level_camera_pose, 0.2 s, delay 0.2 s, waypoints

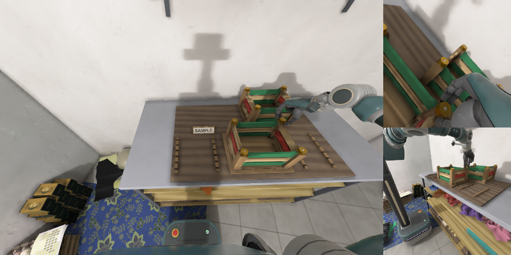R 412 430 401, 0 100 0, -34 0 94, 30, tips 15 24 124, 24 69 125, 6 70 125, -10 40 66, -21 39 60. Base. Camera 1392, -1 77 64, 100 1 0
R603607350500600500466500594030t500500500i500500500m500500500r500500500l500500500 B500500500

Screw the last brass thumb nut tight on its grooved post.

R603607350500600500466500594031t499500500
